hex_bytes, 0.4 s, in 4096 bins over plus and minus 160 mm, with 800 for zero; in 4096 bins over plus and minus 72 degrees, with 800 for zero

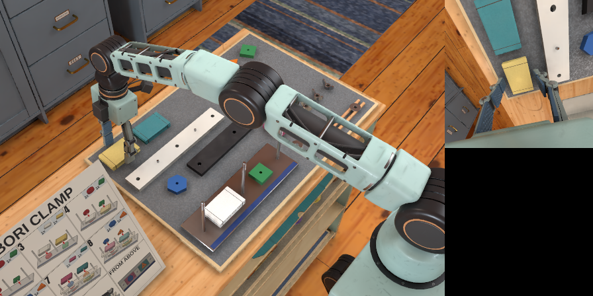R -253 1020 803, -8 99 -9, 73 0 -69, 70. Base. Camera 1064, 0 79 62, 100 0 0

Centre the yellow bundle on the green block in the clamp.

80A7FE8558008008007E2800800800
